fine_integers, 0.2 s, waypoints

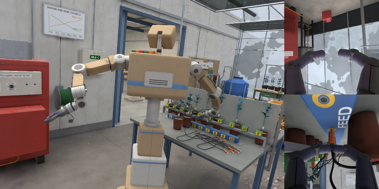R 396 -491 83, 67 46 -58, -53 85 5, 0, tips 0 -8 128, 0 7 129. L -276 681 211, -18 84 -51, -98 -21 0, 25, tips 0 21 130, 0 -20 131. Base. Camera -1373 183 625, 98 -6 -18, -5 -99 9
39559,-49084,8322,-5838,21326,3731,0,0,-823,12788,0,735,12882,-27607,68149,21060,-17819,14413,10224,2477,0,2098,13038,0,-2039,13063,0,0,0

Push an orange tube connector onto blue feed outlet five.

39118,-48997,7485,-5821,21451,3754,55,0,1201,11121,0,-2439,10009,-27605,68159,21054,-17812,14408,10234,2463,0,2112,13057,0,-2108,13052,-2,-2,-2
